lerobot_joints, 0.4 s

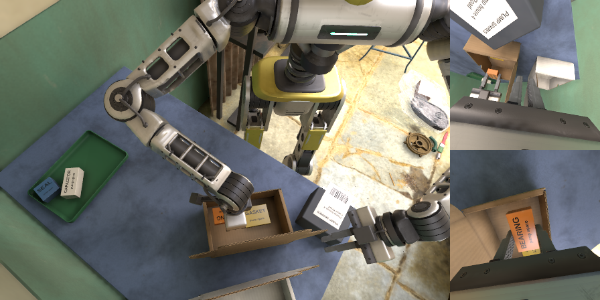R joints 57 52 -78 108 66 -82 136, 394 -221 78, 0 0 -100, -98 -17 0, 43. L joints 52 34 -65 93 83 -54 145, 478 12 146, 13 -69 -71, 98 19 0, 12. Torso joints 465. Base. Camera 553 -257 802, -44 3 -90, 0 100 3
{"right_j1.pos": 56.8, "right_j2.pos": 52.0, "right_j3.pos": -78.2, "right_j4.pos": 108.0, "right_j5.pos": 66.5, "right_j6.pos": -82.2, "right_j7.pos": 135.5, "right_grip.pos": 39, "left_j1.pos": 52.3, "left_j2.pos": 33.7, "left_j3.pos": -65.1, "left_j4.pos": 93.4, "left_j5.pos": 83.1, "left_j6.pos": -54.0, "left_j7.pos": 145.5, "left_grip.pos": 11, "t1.pos": 465.3, "forward.pos": 0.0, "left.pos": 0.0, "turn_left.pos": 0.0}

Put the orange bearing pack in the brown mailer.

{"right_j1.pos": 52.3, "right_j2.pos": 49.0, "right_j3.pos": -81.7, "right_j4.pos": 101.3, "right_j5.pos": 61.5, "right_j6.pos": -75.1, "right_j7.pos": 134.1, "right_grip.pos": 38, "left_j1.pos": 52.3, "left_j2.pos": 33.7, "left_j3.pos": -65.1, "left_j4.pos": 93.4, "left_j5.pos": 83.1, "left_j6.pos": -54.0, "left_j7.pos": 145.5, "left_grip.pos": 11, "t1.pos": 465.1, "forward.pos": 0.1, "left.pos": 0.0, "turn_left.pos": 0.0}
